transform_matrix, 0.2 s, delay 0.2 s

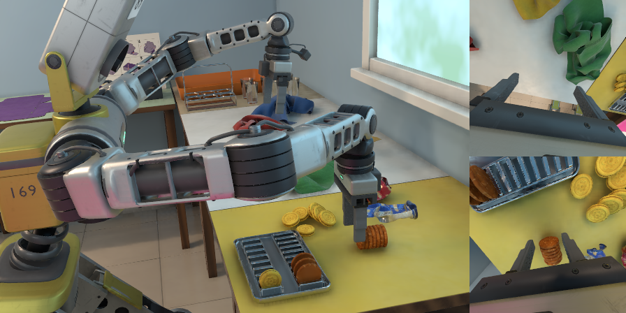R 526 -161 47, 0 0 -100, 9 100 0, 54. L 490 309 180, -14 0 -99, 4 -100 0, 110. Base. Camera 194 -941 514, 13 93 -35, 98 -17 -7
right matrix: -0.996 0.086 0.002 0.526 0.086 0.996 0.001 -0.161 -0.002 0.001 -1.000 0.047; gripper: 0.054
left matrix: 0.989 0.039 -0.140 0.490 0.039 -0.999 -0.004 0.309 -0.140 -0.001 -0.990 0.180; gripper: 0.110
base: 0.000 0.000 0.000

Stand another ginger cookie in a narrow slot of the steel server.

right matrix: -0.996 0.087 0.003 0.527 0.087 0.996 0.002 -0.161 -0.003 0.002 -1.000 0.031
left matrix: 0.989 0.039 -0.140 0.490 0.039 -0.999 -0.004 0.309 -0.140 -0.001 -0.990 0.181
